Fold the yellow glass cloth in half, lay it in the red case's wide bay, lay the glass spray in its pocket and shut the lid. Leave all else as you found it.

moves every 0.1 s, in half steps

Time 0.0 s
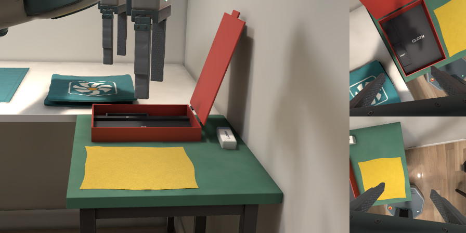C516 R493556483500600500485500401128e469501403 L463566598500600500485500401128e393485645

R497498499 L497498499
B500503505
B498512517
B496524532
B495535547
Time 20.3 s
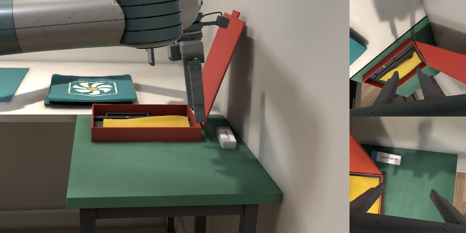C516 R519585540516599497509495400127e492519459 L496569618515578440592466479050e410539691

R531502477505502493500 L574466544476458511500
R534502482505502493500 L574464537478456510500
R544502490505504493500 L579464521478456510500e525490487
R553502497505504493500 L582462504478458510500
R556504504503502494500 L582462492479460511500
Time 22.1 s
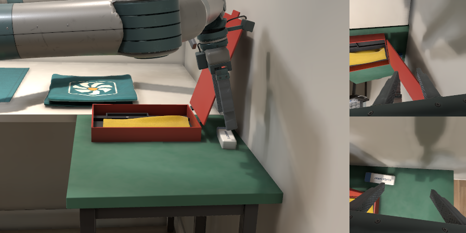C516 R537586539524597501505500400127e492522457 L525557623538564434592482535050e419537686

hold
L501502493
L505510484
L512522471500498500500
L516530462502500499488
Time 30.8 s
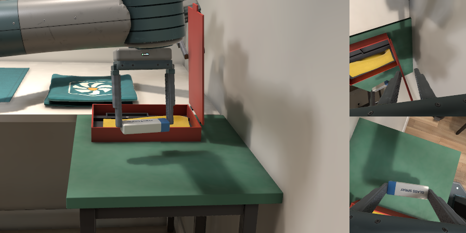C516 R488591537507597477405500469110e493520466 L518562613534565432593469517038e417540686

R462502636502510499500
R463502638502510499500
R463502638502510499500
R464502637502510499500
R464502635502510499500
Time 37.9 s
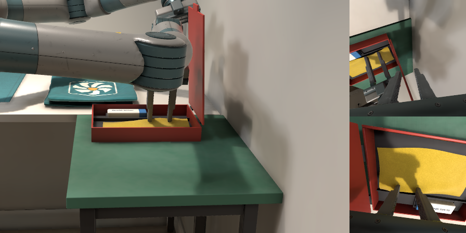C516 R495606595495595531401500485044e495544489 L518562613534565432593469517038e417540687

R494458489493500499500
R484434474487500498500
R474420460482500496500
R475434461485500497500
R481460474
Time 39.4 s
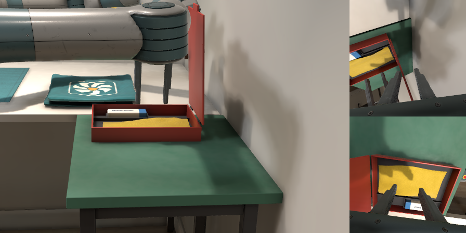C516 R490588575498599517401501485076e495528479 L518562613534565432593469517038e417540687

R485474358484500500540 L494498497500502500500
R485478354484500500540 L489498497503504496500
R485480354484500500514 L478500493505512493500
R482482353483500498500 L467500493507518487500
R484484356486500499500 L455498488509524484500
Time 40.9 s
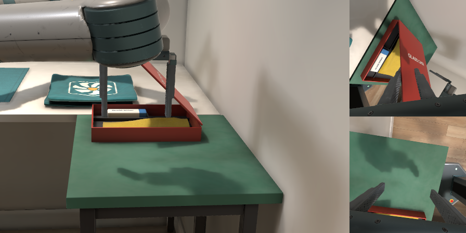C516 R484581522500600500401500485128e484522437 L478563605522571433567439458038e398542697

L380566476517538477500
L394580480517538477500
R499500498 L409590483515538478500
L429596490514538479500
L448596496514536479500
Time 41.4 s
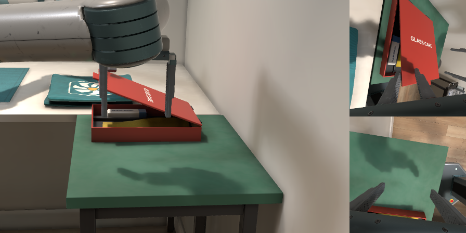C516 R484582522500600500401500485128e484522437 L457580601517575436542436435038e386548701

L464584505513532482500
L476570511512526484500
L485554515508518489500
L490544515505512493500
L494538510
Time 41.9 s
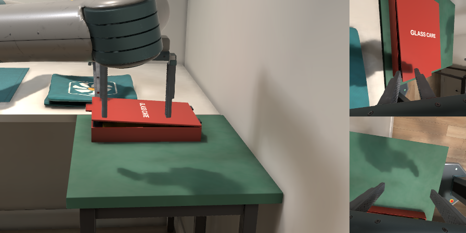C516 R484582522500600500401500485128e484522437 L452595603514578439523437425038e381553701

L497536506
L499536503e496508500
R499498498 L498534501
L498528501
L498526501
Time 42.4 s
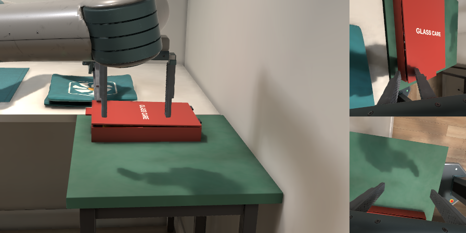C516 R484581522500600500401500485128e484522437 L452602604514578439521437425038e379555701

hold
hold
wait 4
R500500500
hold
hold
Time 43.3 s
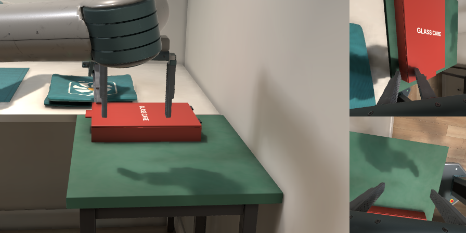C516 R484582522500600500401500485128e484522437 L452602605514577438520436426040e378555701

R500498500 L498504501
L498494505
L497474515
L494450531
L487422548
L483408561502500499540
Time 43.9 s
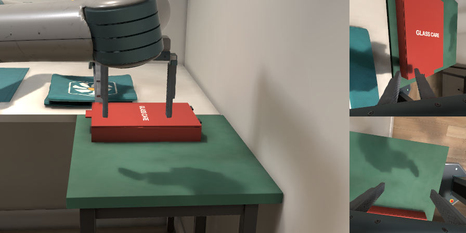C516 R485582522500600500401500485128e484522437 L451596609514578439521438425038e376552702

L477404567500500500540
L476410565500500500540
L478428553500500500540
L483448536500500500536
L490470519
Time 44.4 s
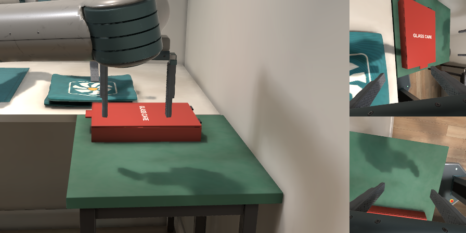C516 R485581522500600500401500485128e484522437 L447579621514578439521438425128e366544705

L495484507
hold
hold
hold
hold
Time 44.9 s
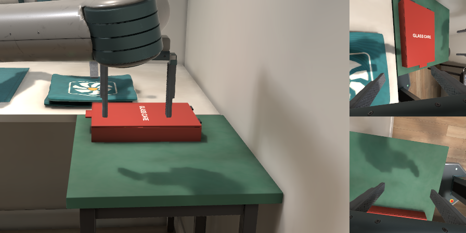C516 R485582522500600500401500485128e484522437 L447577623514578439521438425128e365543705

hold
hold
hold
hold
hold
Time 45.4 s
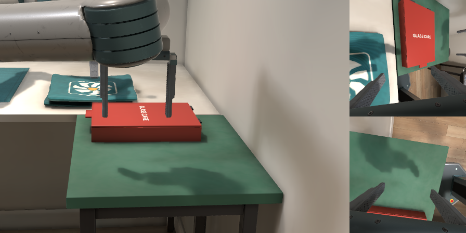C516 R485582522500600500401500485128e484522437 L447577623514578439521438425128e365543705

done
